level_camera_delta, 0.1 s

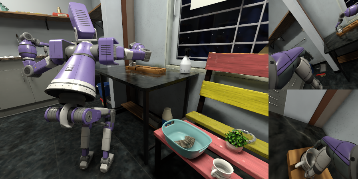R -23 191 1455, -1 100 1, 3 -1 100, 79, tips 15 0 125, 21 93 125, 4 94 126, -13 94 122. L -787 48 1223, 19 94 29, -52 35 -78, 88, tips 15 5 125, 21 -98 126, 4 -98 125, -12 -99 122. Base. Camera 551, -1 33 94, 100 3 0

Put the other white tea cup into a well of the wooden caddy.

R500472500500500500501t500500500i500500500m500500500r500500500 L500500500500500500501t500500500m500499500r500500500 B500500500
